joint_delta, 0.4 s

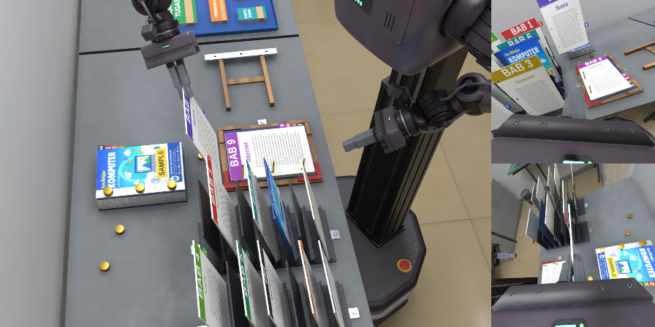R joints 85 76 -98 111 -47 25 -104, 449 -196 292, 10 68 -73, 83 -46 -31, 3. L joints -55 44 -51 130 37 2 150, 183 55 173, 75 -43 -51, -63 -69 -36, 0. Torso joints 877. Base. Camera 852 582 1252, -34 -47 -82, -81 58 0

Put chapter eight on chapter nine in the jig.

R465465485404466637519497 L500499500500500499500500 B500500500
